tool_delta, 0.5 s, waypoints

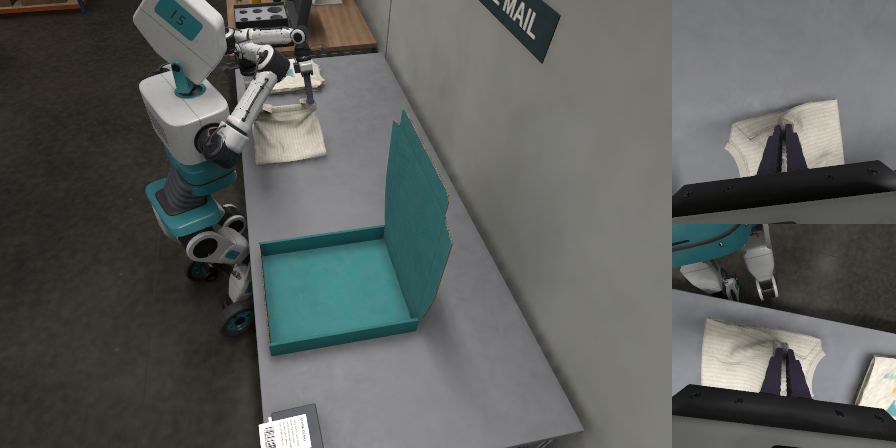R -329 1035 1564, -2 100 8, -23 -9 97, 8. L -99 1035 1619, 13 97 -22, 17 -24 -96, 8. Base. Camera 1181, 1 75 67, 100 -1 0

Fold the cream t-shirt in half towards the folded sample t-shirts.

R499536560495500500499 L494446545504501499499
